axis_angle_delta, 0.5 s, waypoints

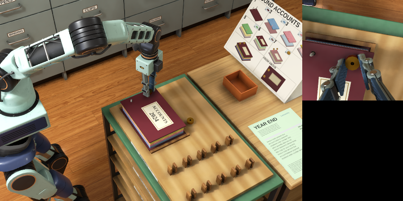R 513 -85 103, -1 0 -100, 91 41 -1, 26. Base. Camera -63 -1075 1285, 34 58 -74, 86 -51 0

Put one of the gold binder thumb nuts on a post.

position: 0.0 0.0 -0.1; rotation: -0.01 0.00 -1.00 55.6; gripper: 0.0
base: 0.0 0.0 0.0
